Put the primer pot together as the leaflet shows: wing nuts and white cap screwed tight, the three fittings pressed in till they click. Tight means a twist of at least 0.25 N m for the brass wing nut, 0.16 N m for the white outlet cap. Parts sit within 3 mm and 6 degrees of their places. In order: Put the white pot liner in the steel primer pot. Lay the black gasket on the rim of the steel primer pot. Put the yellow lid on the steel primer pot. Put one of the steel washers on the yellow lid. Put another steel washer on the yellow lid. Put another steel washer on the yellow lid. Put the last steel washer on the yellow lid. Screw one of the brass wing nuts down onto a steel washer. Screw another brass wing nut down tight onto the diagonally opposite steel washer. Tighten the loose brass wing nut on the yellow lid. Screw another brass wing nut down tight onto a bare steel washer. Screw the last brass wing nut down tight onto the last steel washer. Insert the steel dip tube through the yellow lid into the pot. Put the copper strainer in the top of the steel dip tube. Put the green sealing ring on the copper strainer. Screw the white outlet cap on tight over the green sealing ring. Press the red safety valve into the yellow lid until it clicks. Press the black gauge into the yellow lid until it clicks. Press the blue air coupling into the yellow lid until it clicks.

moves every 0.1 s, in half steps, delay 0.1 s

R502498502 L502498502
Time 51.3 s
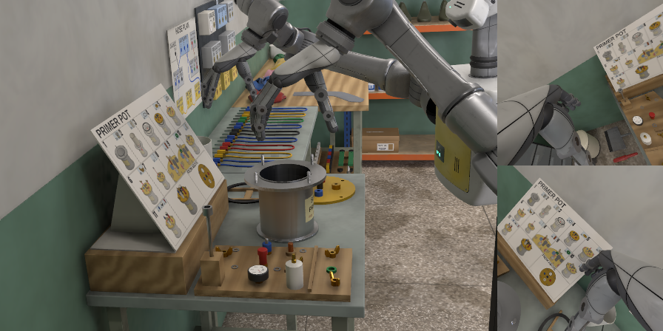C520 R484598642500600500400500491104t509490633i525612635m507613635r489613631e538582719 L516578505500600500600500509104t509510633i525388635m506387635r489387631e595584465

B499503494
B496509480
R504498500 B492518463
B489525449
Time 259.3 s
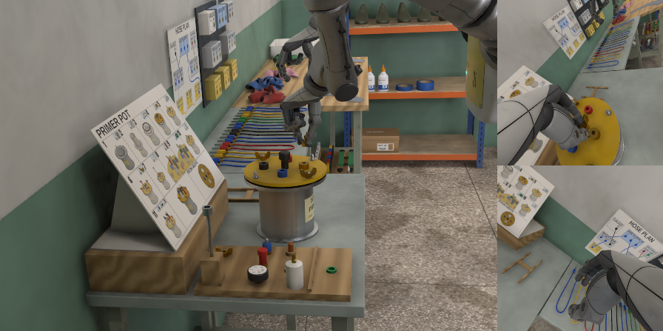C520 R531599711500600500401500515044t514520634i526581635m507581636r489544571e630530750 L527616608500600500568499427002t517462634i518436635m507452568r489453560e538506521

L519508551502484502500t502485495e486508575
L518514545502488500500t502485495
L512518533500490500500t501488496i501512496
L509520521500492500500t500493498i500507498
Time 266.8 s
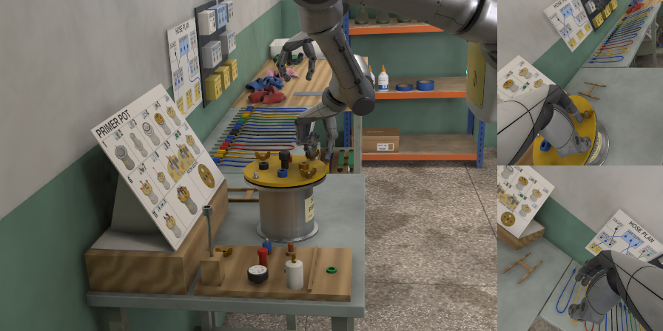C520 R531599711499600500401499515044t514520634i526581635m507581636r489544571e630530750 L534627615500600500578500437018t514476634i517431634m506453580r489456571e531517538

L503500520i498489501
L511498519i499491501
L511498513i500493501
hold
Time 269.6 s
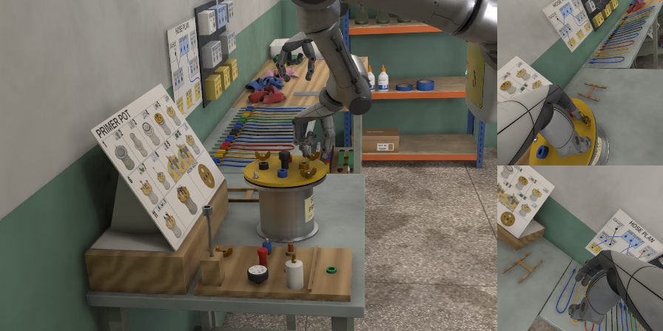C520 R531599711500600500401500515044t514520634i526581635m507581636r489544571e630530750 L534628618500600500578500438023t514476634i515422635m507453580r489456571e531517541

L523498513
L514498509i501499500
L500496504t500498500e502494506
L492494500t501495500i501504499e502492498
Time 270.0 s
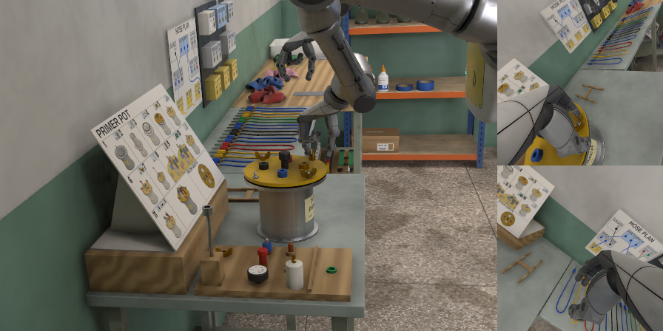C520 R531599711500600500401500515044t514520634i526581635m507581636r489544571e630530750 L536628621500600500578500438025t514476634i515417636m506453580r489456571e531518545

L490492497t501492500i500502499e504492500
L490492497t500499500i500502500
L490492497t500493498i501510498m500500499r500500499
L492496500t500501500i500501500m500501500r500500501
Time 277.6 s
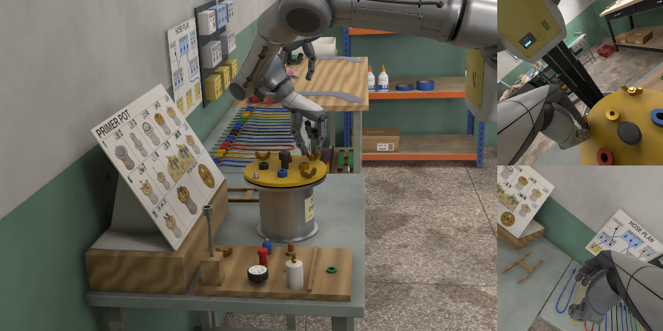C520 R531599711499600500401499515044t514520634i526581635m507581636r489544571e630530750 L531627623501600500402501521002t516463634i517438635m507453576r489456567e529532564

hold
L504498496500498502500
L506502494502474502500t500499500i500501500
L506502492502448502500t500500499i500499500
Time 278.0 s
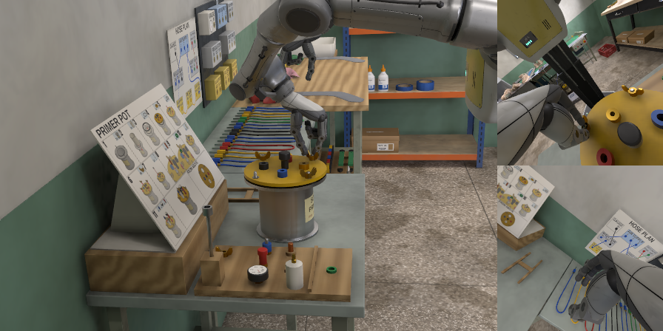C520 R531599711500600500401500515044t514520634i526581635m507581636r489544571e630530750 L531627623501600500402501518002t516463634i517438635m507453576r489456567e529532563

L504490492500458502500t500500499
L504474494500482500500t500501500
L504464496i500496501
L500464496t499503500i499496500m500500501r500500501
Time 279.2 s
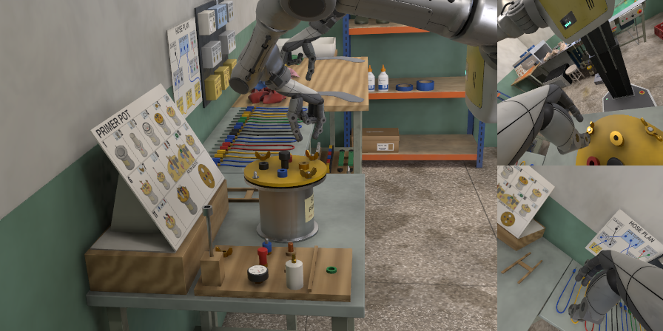C520 R531599711500600500401500515044t514520634i526581635m507581636r489544571e630530750 L529616619500600500408500461014t515471634i516429635m507453580r489456571e529523545

L495492490502444500500
L493492490502444500500
L493494488502444500500
L493494488502442500500
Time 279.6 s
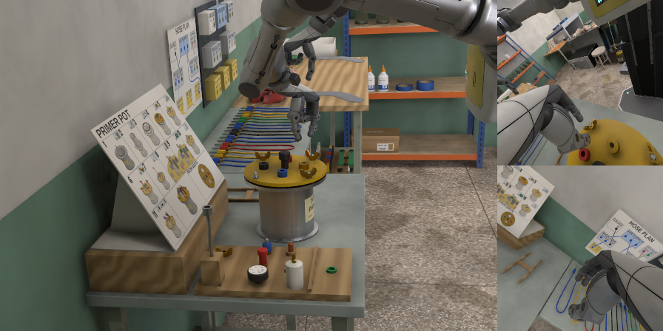C520 R531599711499600500401500515044t514520634i526581635m507581636r489544571e630530750 L528615618500600500432500427014t515471634i516429635m507453580r489456571e530519534

L491494485502442500500
L489496481502444500500
L485498479500444502500
L483498477500444502500
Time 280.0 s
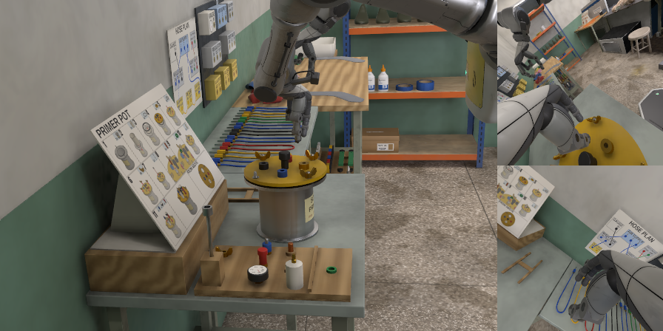C520 R531599711499600500401500515044t514520634i526581635m507581636r489544571e630530750 L525614615500600500469500405014t515471634i516429635m507453580r489456571e533515524

L481500475502444500500
L476502471502444500500
L470504464500444502500
L466506458500444502500
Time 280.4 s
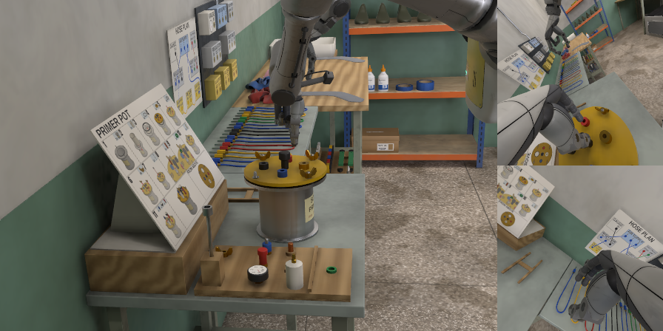C520 R531599711500600500401500515044t514520634i526581635m507581636r489544571e630530750 L520615609500600501511501401014t515471634i516429635m507453580r489456571e536510519

L463510452500448502500
L457516448500450500500
L451520443500450500500
L447526441500450502500
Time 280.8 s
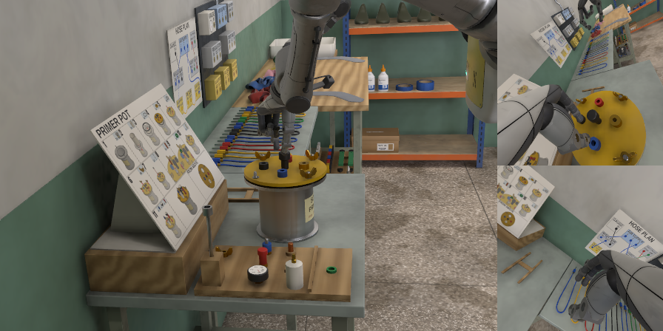C520 R531599711499600500401499515044t514520634i526581635m507581636r489544571e630530750 L511618599500600501548501412014t515471634i516429635m507453580r489456571e539508514

L449530443500448502500
L451534449500446502500e491536483
L454538453498444502500e485558479
L458542458498442502500e483570475
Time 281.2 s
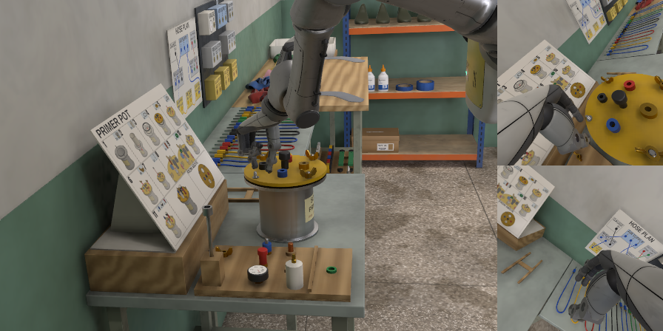C520 R531599711499600500401500515044t514520634i526581635m507581636r489544571e630530750 L499624588500600501578501438014t515471634i516429635m507453580r489456571e538513510

L462544462500442502500e483580477
L464548466500444502500e483576489
L466548470500444502500
L467548474500444502500
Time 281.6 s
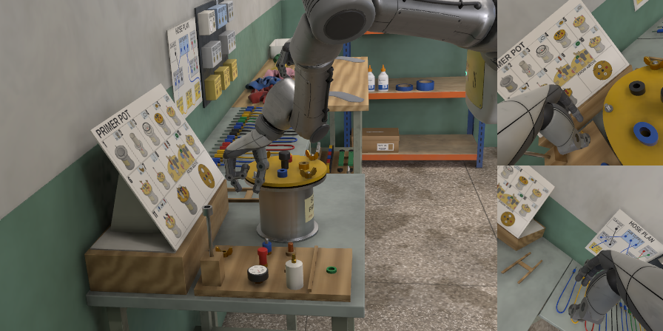C520 R531599711499600500401499515044t514520634i526581635m507581636r489544571e630531750 L491634580500600501597500476014t515471634i516429635m507453580r489456571e535527505

L469550476500444502500
L469552476498444500500e475544547
L469554478500444500500e477546551
L469556478500444502500e479550551
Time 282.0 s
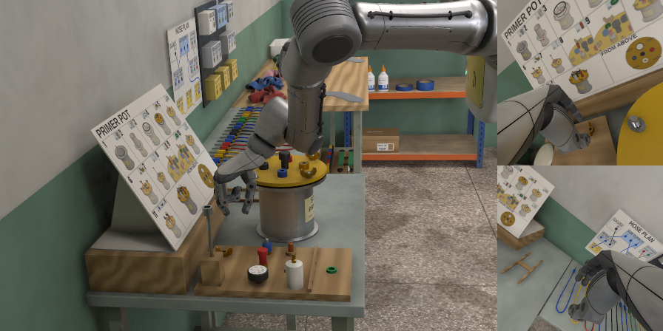C520 R531599711499600500401499515044t514520634i526581635m507581636r489544571e630530750 L484645574500600500598500518014t515471634i516429635m507453580r489456571e531537511

L471558478498448502500
L475556483500452502500
L483548487500466500500
L490536491500482500500
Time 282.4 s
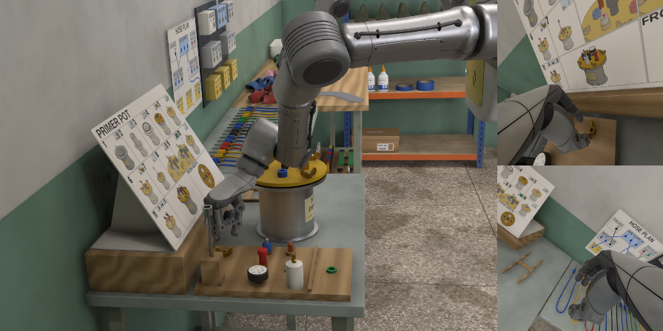C520 R531599711500600500401500515044t514520634i526581635m507581636r489544571e630530750 L478658570500600501585500553014t515471634i516429635m507453580r489456571e528548520

L498518498500492502500
L502504500
hold
hold
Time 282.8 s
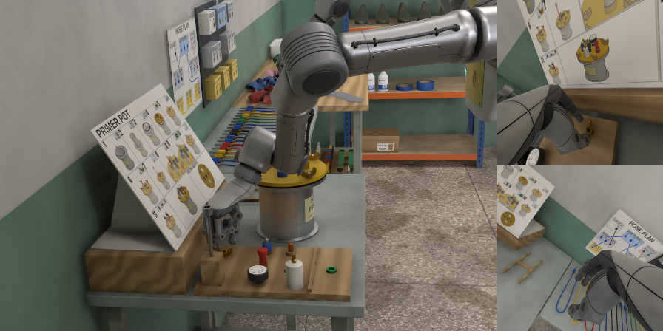C520 R531599711499600500401499515044t514520634i526581635m507581636r489544571e630530750 L477661570499600500582500557014t515471634i516429635m507453580r489456571e527553522

L500506500500496500500
L502512500500492498500
L502518500
L502522500500496500500
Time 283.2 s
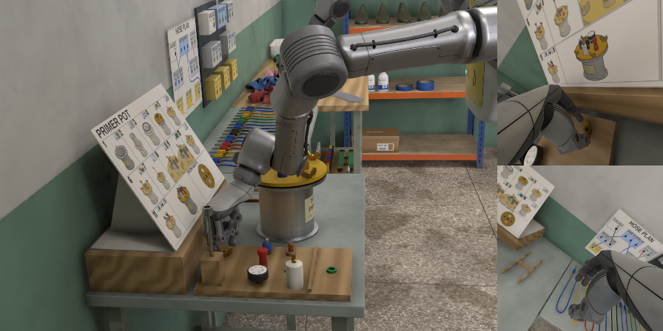C520 R531599711500600500401500515044t514520634i526581635m507581636r489544571e630530750 L477663570500600500580500560014t515471634i516429635m507453580r489456571e527554523

L502518500e497516518
L502512498
hold
L502500498500500500500
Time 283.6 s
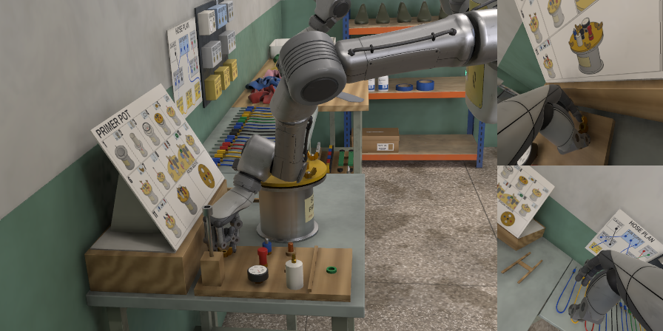C520 R531599711499600500401499515044t514520634i526581635m507581636r489544571e630530750 L477667570500600500579500561014t515471634i516429635m507453580r489456571e527557525

Lt501498500i500501500
Lt501495500i500504500
hold
Lt501496500i500505500
L502500498t501496500i501505500
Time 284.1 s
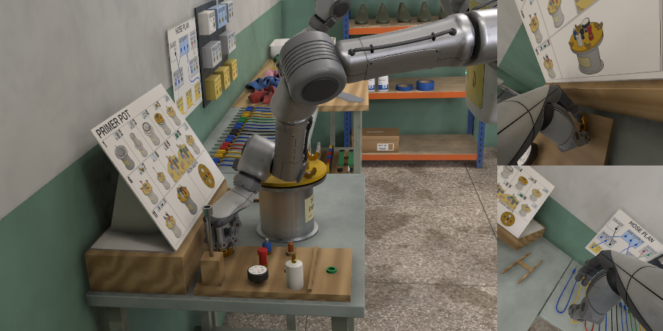C520 R531599711499600500401499515044t514520634i526581635m507581636r489544571e630530750 L477667570500600500579500561008t516466634i516431635m507453580r489456571e527557525

Lt501496500i501505500
Lt501496500i501506500
Lt500501500i500503500
Lt501494498i501508497r500500499
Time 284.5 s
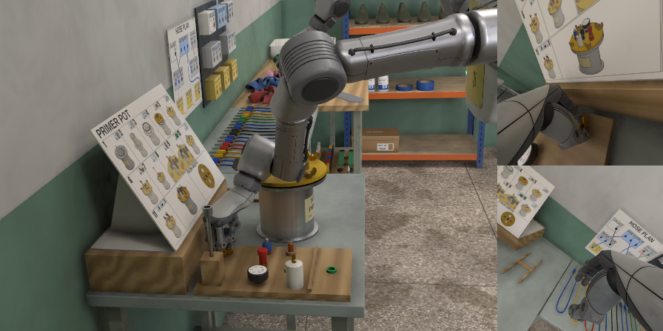C520 R531599711499600500401499515044t514520634i526581635m507581636r489544571e630530750 L477666570500600500579500561004t516464635i517434636m507453580r489456571e527557525

Lt501488496i502514495m500500496r500500497
Lt502482494i503517494
Lt501483494i502515494r500500497
Lt501483494i502515494m500500497r500500497
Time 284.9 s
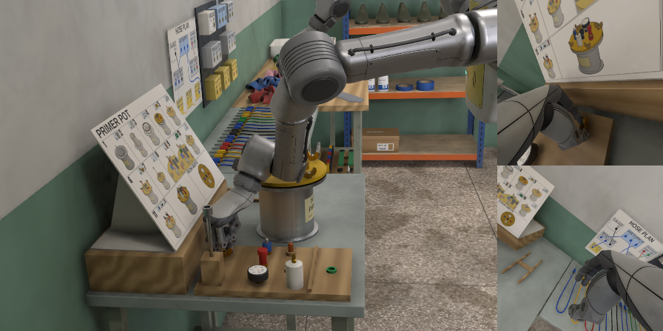C520 R531599711500600500401500515044t514520634i526581635m507581636r489544571e630530750 L477667570500600500579500561002t516463634i518437635m507452576r489456568e527557525

Lt501483494m500500497r500500497
Lt501483495m500500497r500500497
L502496498t501484495m500500497r500499497
L502486498t501483495m500500497r500499497
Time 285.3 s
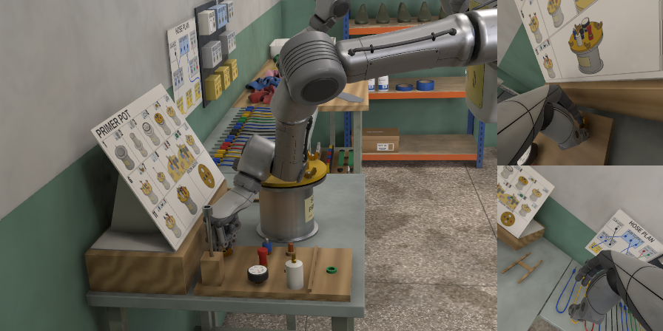C520 R531599711499600500401500515044t514520634i526581635m507581636r489544571e630530750 L477667570500600500579500561002t516463634i517437635m507452573r489456565e527557525

L502472498t501483494m500500497r500499497
L504460500t501483494m500500497
L506454502t501483494m500500497r500499498
Re492504500 L512446507t501483494m500499498e500462500
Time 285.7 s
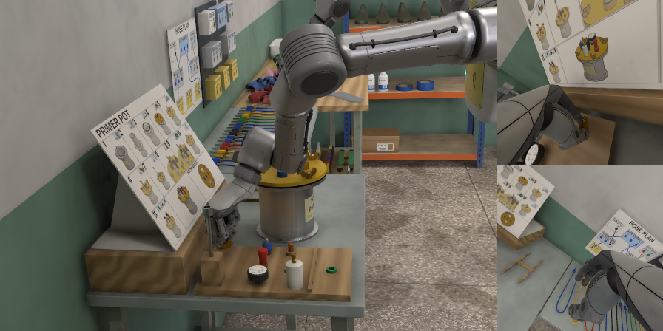C520 R531599711500600500401500515044t514520634i526581635m507581636r489544571e630530750 L477660571500600500579500561002t516462634i517437635m507452569r489455561e527554524

L515442511t501484494r500499499e500456504
L521434517t501484494e502452502
L525426521t501484494e502452504
L527418523500504500500t501484495e504446506
